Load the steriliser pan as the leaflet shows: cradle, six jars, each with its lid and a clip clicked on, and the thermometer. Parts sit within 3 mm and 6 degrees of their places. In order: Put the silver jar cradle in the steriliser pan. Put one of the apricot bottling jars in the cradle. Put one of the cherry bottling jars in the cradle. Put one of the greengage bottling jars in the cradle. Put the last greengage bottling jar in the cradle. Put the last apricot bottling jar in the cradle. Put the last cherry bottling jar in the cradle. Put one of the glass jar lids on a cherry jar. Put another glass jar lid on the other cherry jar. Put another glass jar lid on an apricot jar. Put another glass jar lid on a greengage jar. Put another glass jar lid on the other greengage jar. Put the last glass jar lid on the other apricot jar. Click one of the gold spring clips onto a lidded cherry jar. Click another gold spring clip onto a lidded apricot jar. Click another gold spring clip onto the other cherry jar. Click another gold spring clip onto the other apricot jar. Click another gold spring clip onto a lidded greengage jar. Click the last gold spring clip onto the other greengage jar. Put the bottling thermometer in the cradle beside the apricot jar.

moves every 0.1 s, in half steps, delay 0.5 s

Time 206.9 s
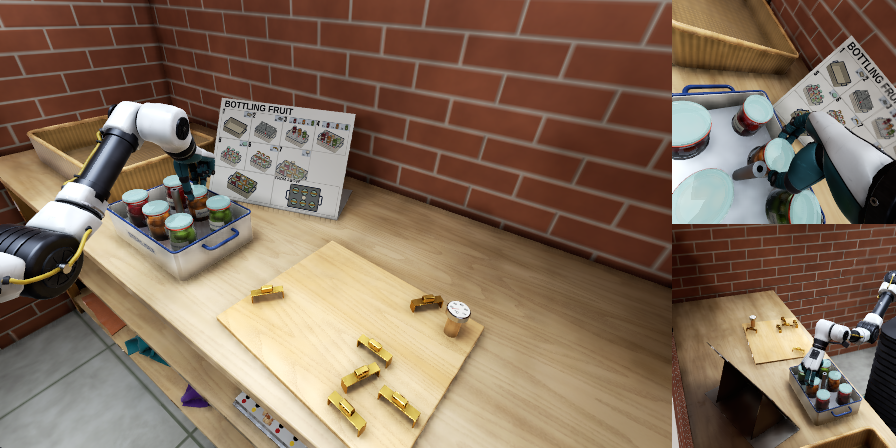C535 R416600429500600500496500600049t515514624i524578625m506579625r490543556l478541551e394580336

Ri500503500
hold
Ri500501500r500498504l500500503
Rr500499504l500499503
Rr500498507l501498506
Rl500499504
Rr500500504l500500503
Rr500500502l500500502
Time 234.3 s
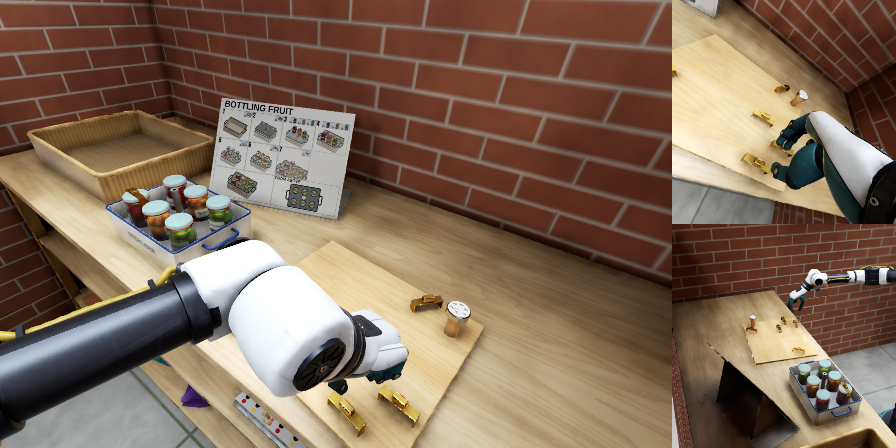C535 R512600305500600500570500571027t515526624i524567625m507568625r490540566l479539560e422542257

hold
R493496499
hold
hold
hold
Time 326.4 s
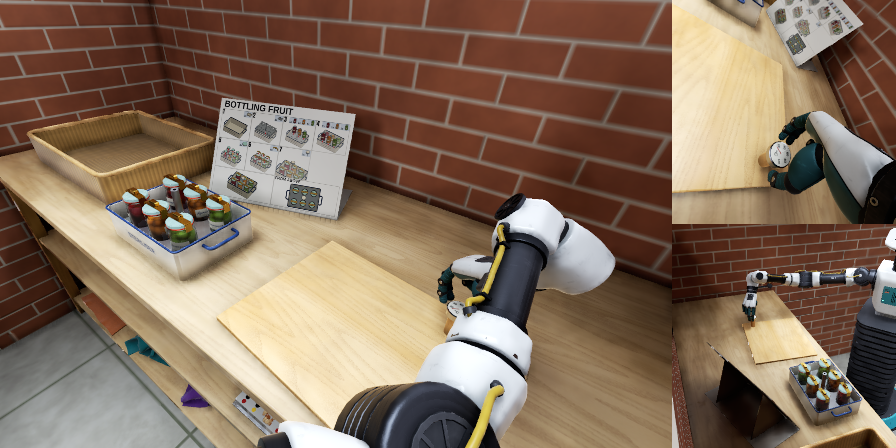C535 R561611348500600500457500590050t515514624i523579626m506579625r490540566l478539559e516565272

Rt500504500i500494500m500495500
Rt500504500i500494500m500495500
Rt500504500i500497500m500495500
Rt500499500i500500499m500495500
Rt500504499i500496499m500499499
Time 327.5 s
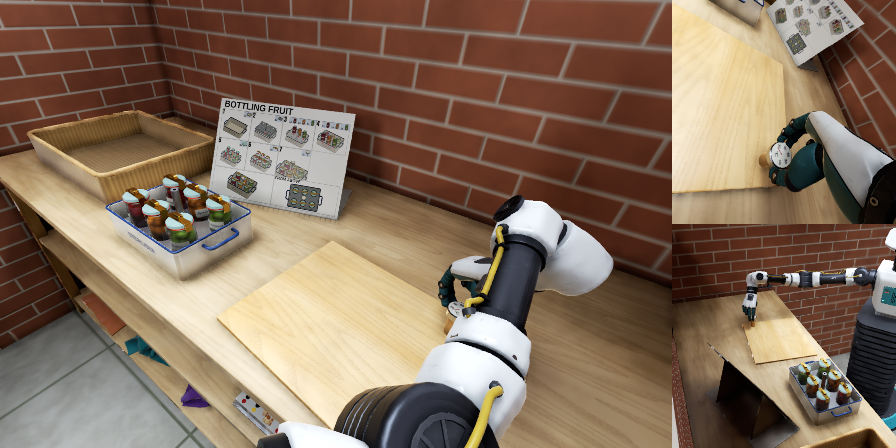C535 R561611348500600500457500590036t515519624i524571625m506570625r490540566l478539559e516565272

Rr500500497l500500498
Rt501515497m500494498l500500498
Rr500501497l500501498
Ri499490498m500493498l500501498
R491496495
R490496493t502515497r499501499l500501499
hold
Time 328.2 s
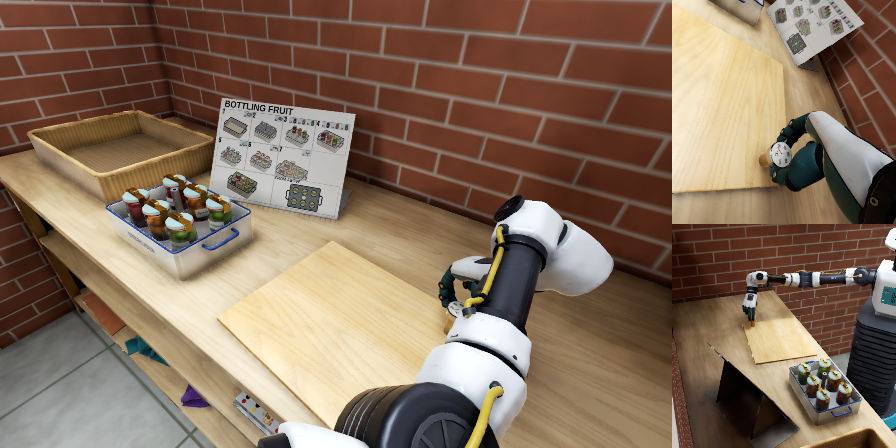C535 R561611348500600500457500590035t515521624i524570626m506570625r491540560l479539554e516565272

hold
R494496494r500501499l500501499
hold
R494490494
R494480494
R494460494t504516497r500501499
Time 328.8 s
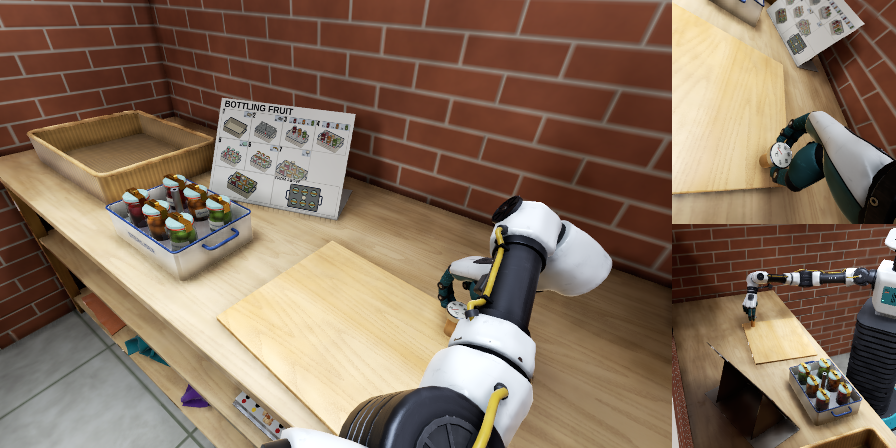C535 R560611348500600500457500590034t514520624i524570626m506570625r490541557l478541552e517565271

R494436494
R484424502
R469428515
R448442534
R427452555
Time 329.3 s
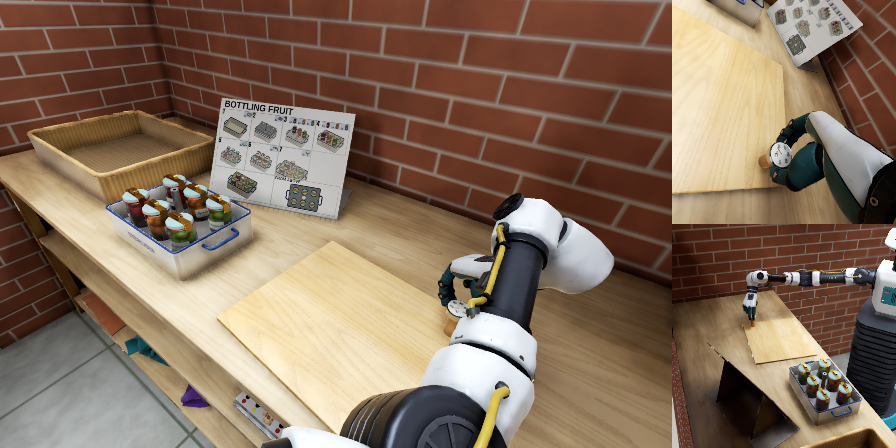C535 R560608348500600500457500590034t515520624i524570626m506570625r490542556l478542551e517564271

R414460567
R408462572
R407464571500498500500
R404466571
R402474567
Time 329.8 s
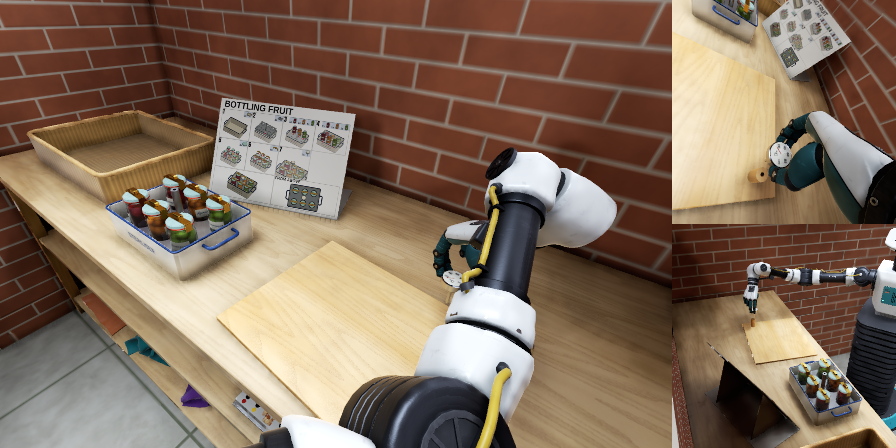C535 R552593355500600500457500590034t517520624i524570626m506569625r490543555l478542551e516563274

R397480564
R396484561t500516497m500495499
R395484563501498501500
R395486560
R392486557
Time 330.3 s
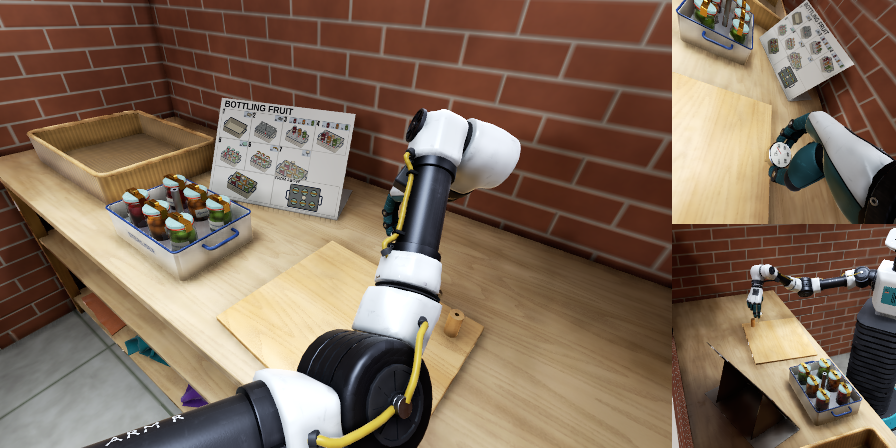C535 R530585373500600500456500590034t517520624i524570626m506569625r490543555l478542551e506571291

R389486554
R388484550501498499500
R388484547
R389484546
R388486545
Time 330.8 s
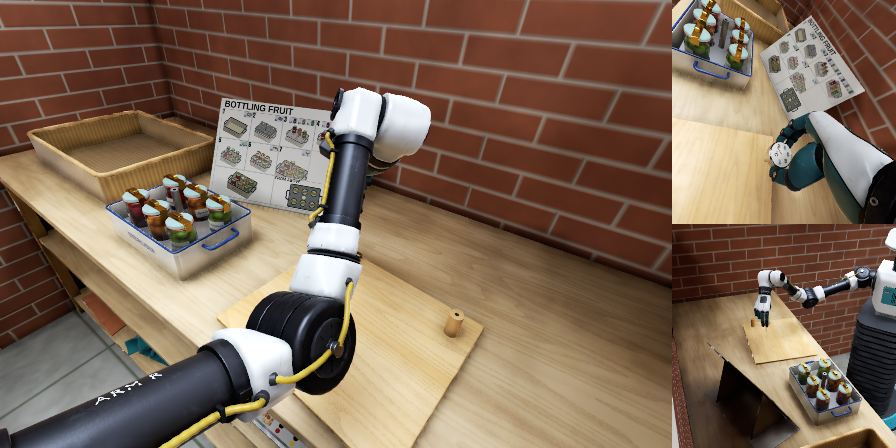C535 R504583389499600500456500590034t515520624i524570626m507570625r490543555l478542551e490576307

R386486540
R382486536
R380486532500498500500t503516497
R380484532
R382486531
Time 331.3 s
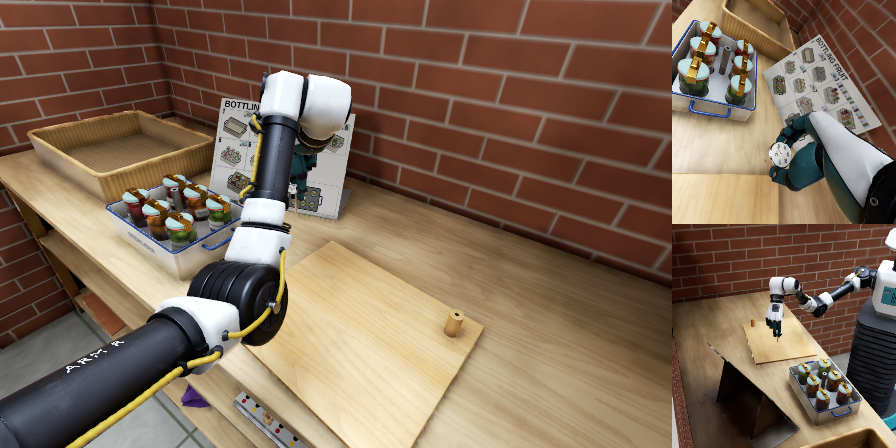C535 R477580402500600500455500589034t515520624i524570626m507570625r490543555l478542551e469577320

R382484528
R379486522
R380486518501498499500
R380486515
R390486513
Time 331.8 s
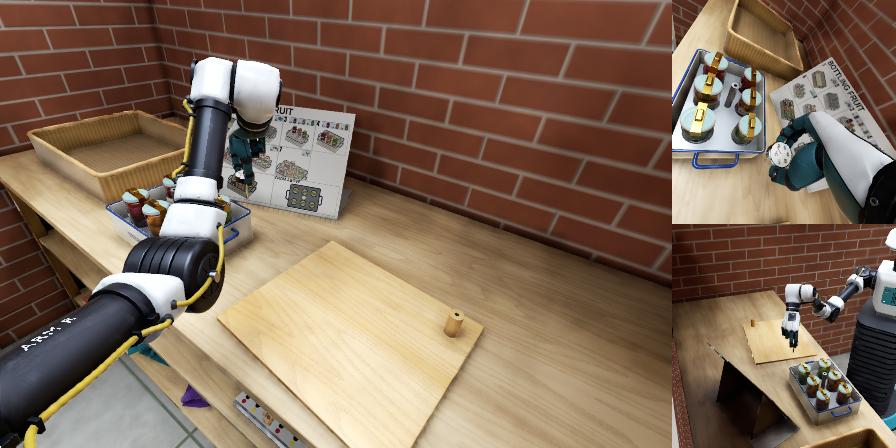C535 R452578410500600500454500589034t516520625i524570626m507569625r490543555l478542551e451574326

R404488510
R425494508
R448500505
R468504502
R483504500
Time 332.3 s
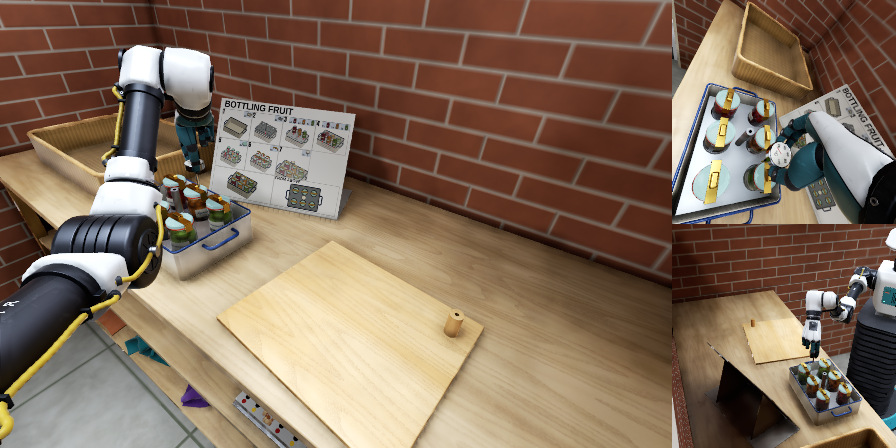C535 R420575417500600500453500588034t516520625i524570626m507569625r490543555l478542551e428566329

hold
Rt500516497
hold
hold
hold
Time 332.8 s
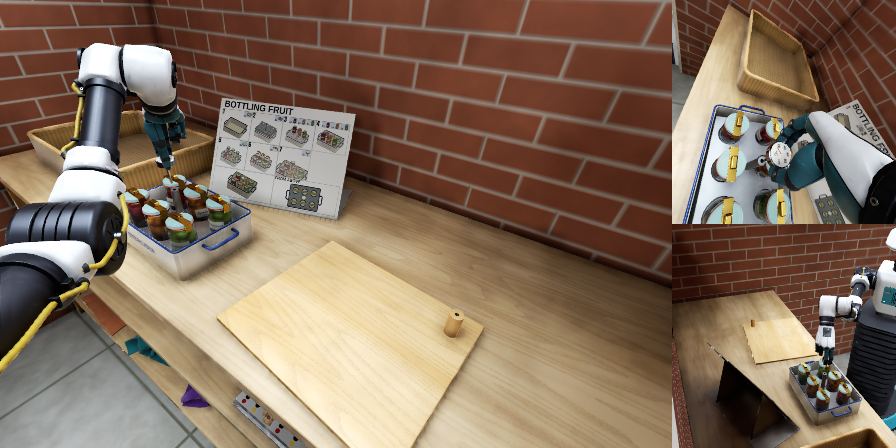C535 R408576419500600500453500588034t516520625i524570626m507569625r490543555l478542551e421563328

hold
R500498497
R501498499
hold
hold
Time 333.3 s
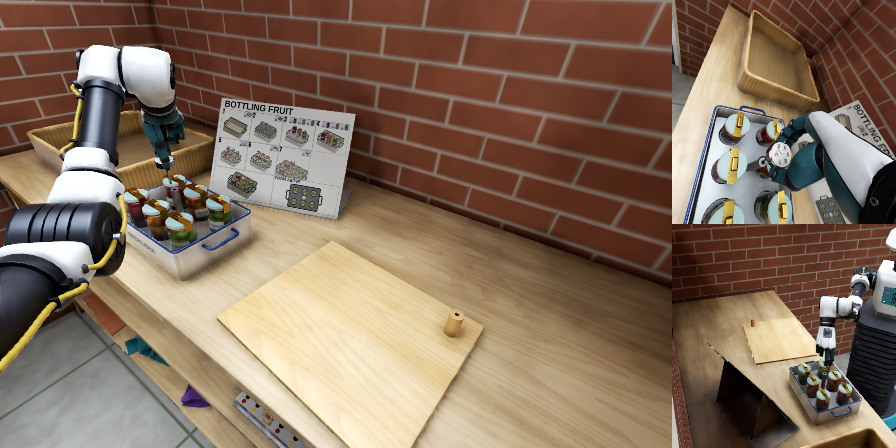C535 R408576419500600500453500588034t515520624i524570626m507569625r490543555l478542551e421563328

hold
R500502497
R500510497t502516497i498491498m500494498
R501516499503500500500
R500516500
R499514499
R500510497
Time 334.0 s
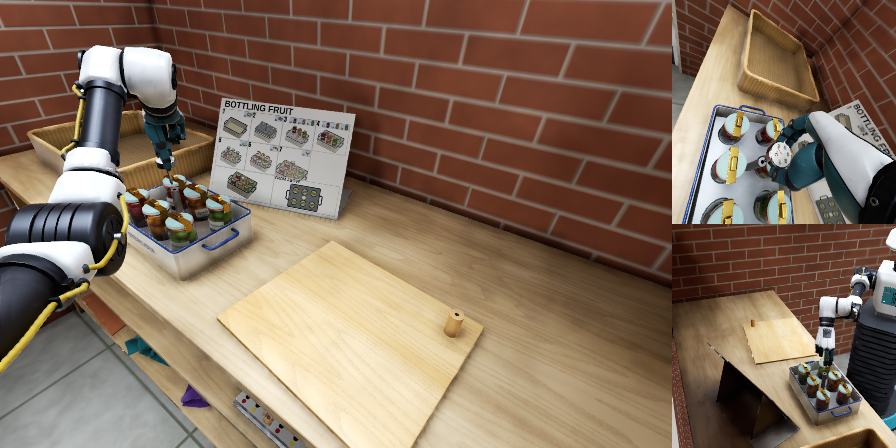C535 R408576419500600500453500588034t515520624i524570626m507569625r490543555l478542551e421564328

R499504496
hold
hold
R497506497
R497516497
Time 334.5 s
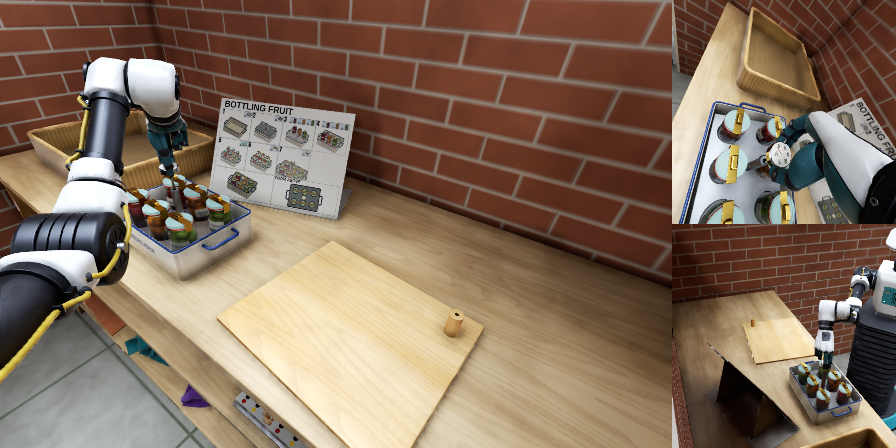C535 R409581419500600501453499588034t516520624i524570626m507569625r490543555l478542551e421567327

R497530497
R500534497
R500534497
R500524497
R497516497
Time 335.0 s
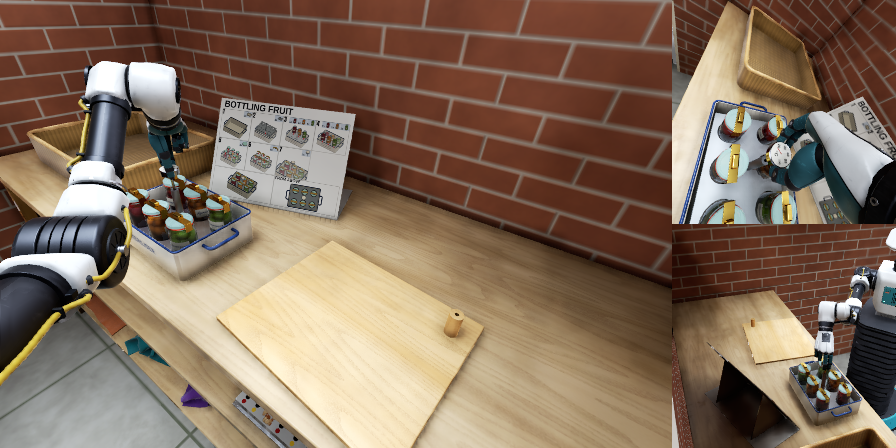C535 R409583419500600501453499588034t516520624i524570626m507569625r490543555l478542551e421569327

R497512497
hold
hold
hold
Rt501512498i499493499m500495499
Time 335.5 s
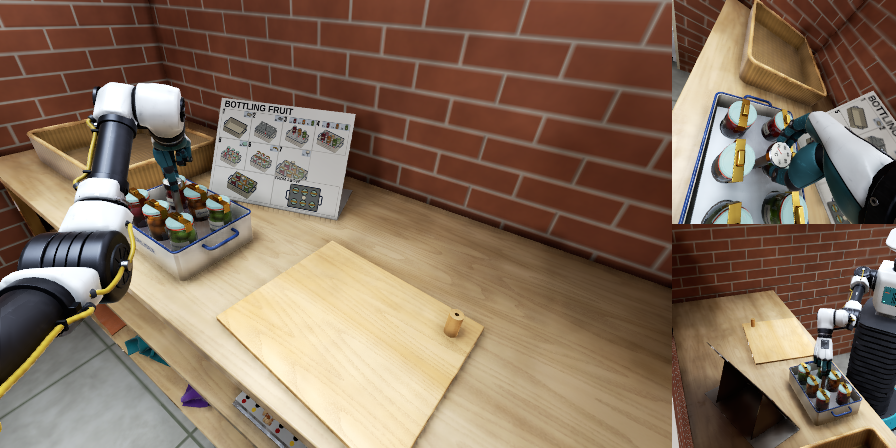C535 R409591419500600501453499588034t516520624i524570626m507569625r490543555l478542551e421573326

Rt500504500i500498500m500498500
Rt500499500i500501500m500501500
R499498496t500497500i500503500m500503500
Rt500495500i500505500m500505500
Ri500506499m500507499r500498504l500498504
Rt500499500r500499503l500499503
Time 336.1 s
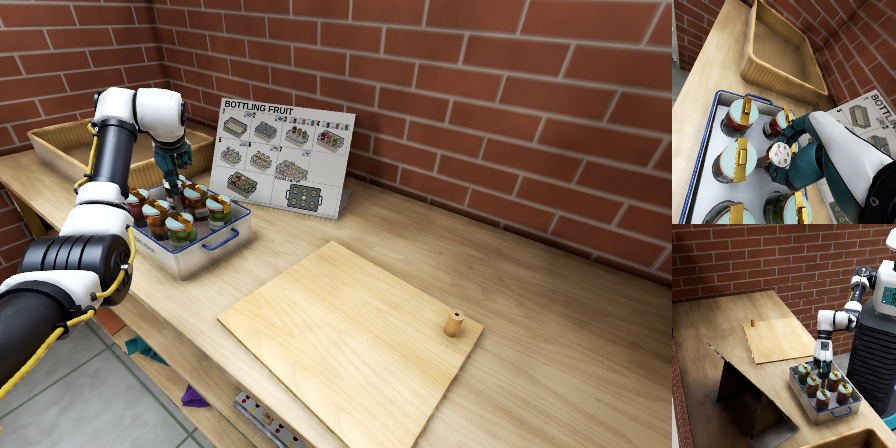C535 R409592419500600501453499588035t516520625i524571626m507570626r490543555l478542551e421574325

Ri500502500m500502500r500498507l501498506
Rr500499504l500500503
Ri500499500l500500503
Rr500500502l500500502
Rr500500502
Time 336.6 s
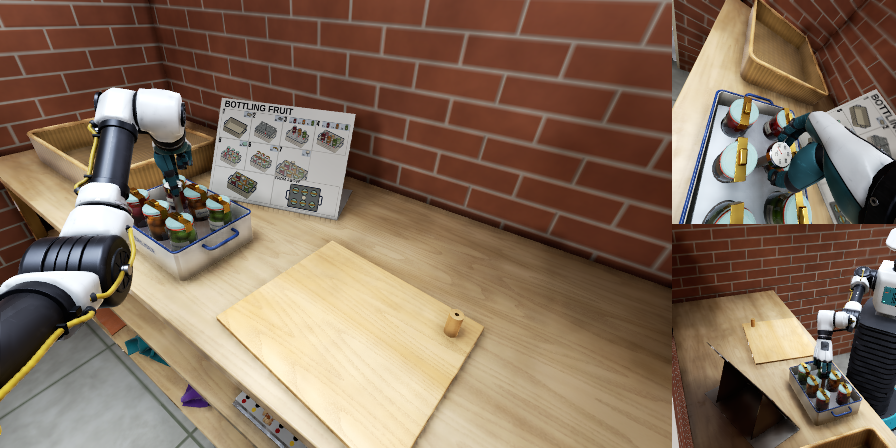C535 R409592419500600501453499588047t515515625i524577625m507577625r490541558l478541553e421574325

Rr500500502
Rr500500502l501500501
R499490499t499499500i500502500m500502500r500500502
R499482499
R503464494l500499501
R510446487
R524430476
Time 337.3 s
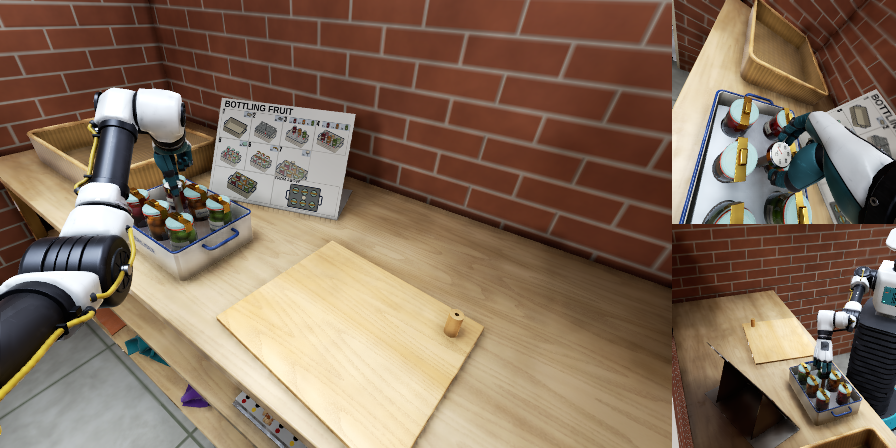C535 R409592419500600501453499588046t516516625i524577625m507577626r490540565l478540558e421574325

R540426464
R551426455497500500500
R553430454
R546436458
R536448465
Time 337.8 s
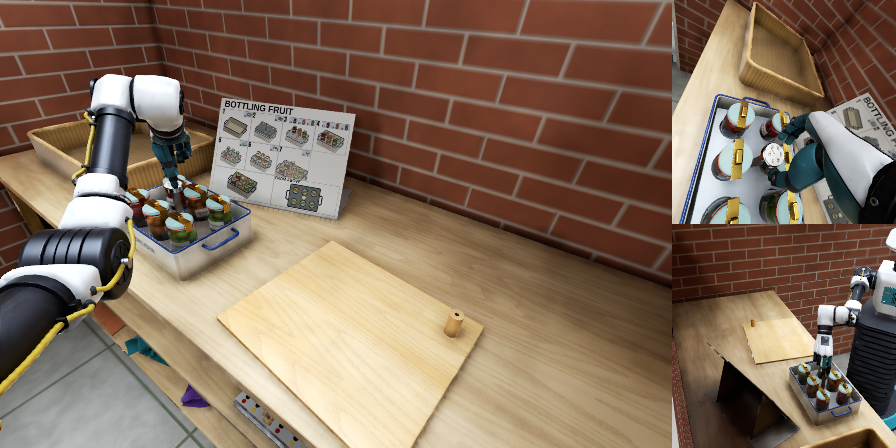C535 R411583417500600501453499588048t515515625i524578625m507579626r490540566l479539560e422571326

R526460475
R517474483
R508484489
hold
hold
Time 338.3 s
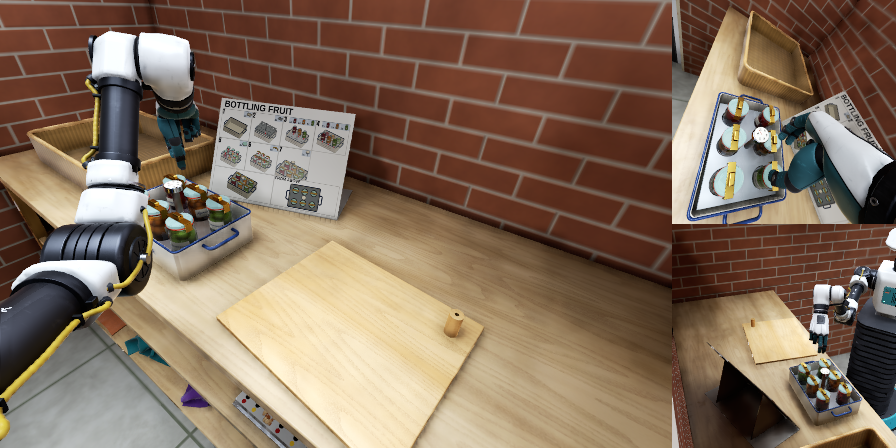C535 R423567408500600501453499588048t515515625i524578625m507579626r490540566l479539560e429570328

hold
hold
hold
hold
hold
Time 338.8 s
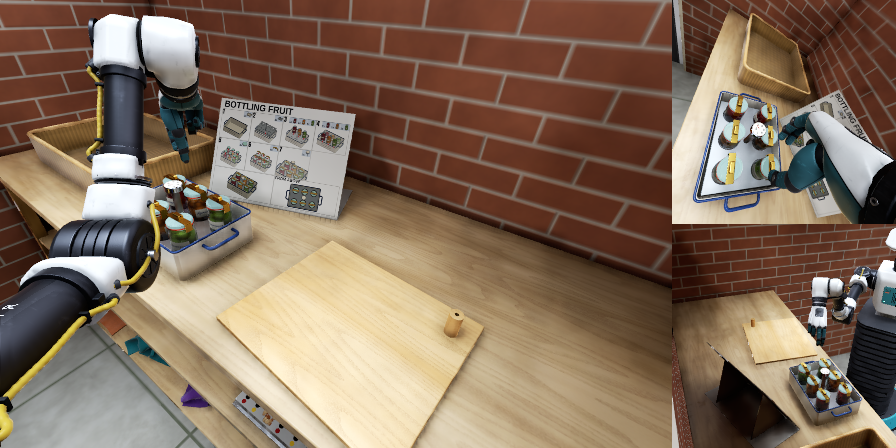C535 R425564405500600500453500588048t515515625i524578625m507579626r490540566l479539560e430569328

hold
hold
hold
hold
hold
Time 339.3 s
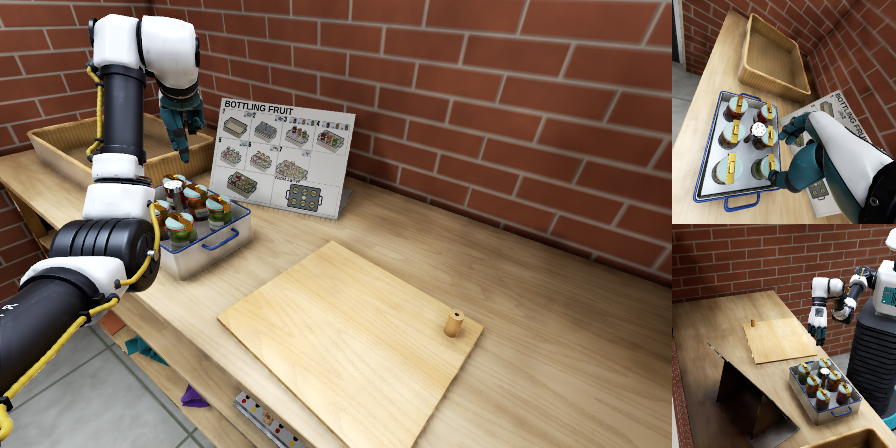C535 R425564405500600500453500588048t515515625i524578625m507579626r490540566l479539560e430569328

hold
hold
hold
hold
hold
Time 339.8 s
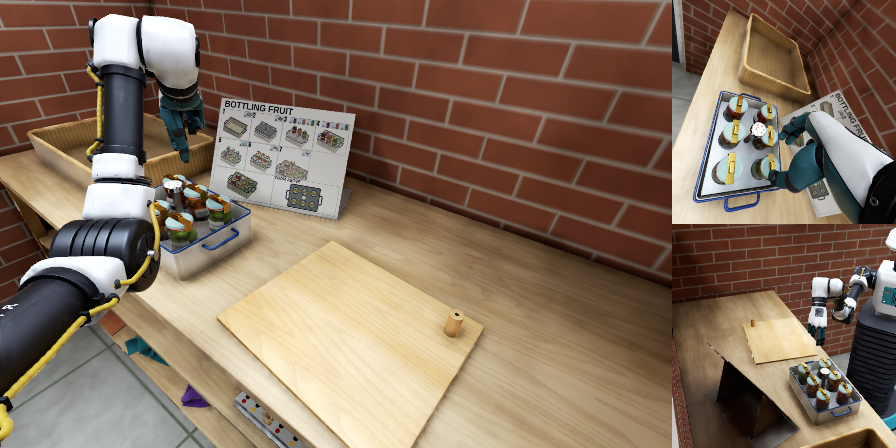C535 R425564405500600500453500588048t515515625i524578625m507579626r490540566l479539560e430569328

done
